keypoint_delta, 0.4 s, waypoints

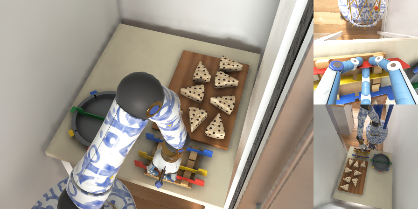R -19 1135 522, -20 98 6, -64 -18 75, 16, tips 0 -16 147, 14 8 146, -13 8 146. Base. Camera 1167, -2 82 58, 100 3 0

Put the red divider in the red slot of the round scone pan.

R500500500492497510508502490t500508500i494497500m506496500 B500500500
